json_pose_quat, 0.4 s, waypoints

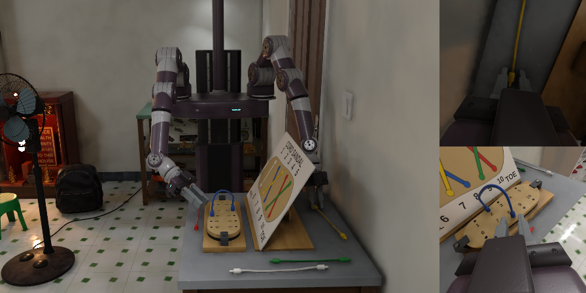R 585 -69 884, 51 70 -49, 81 -59 1, 24. L 478 348 816, 37 6 -93, 16 -99 0, 24. Base. Camera 1827 -19 1433, -96 1 -27, 1 100 -1
{"right": {"position": [0.585, -0.069, 0.884], "rotation": [0.226, -0.769, -0.394, -0.450], "gripper": 0.024}, "left": {"position": [0.478, 0.348, 0.816], "rotation": [0.016, -0.978, -0.081, -0.190], "gripper": 0.024}, "base": [0.000, 0.000, 0.000]}

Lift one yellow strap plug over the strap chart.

{"right": {"position": [0.584, -0.068, 0.884], "rotation": [0.225, -0.771, -0.394, -0.447]}, "left": {"position": [0.478, 0.349, 0.814], "rotation": [0.015, -0.978, -0.081, -0.191], "gripper": 0.000}}
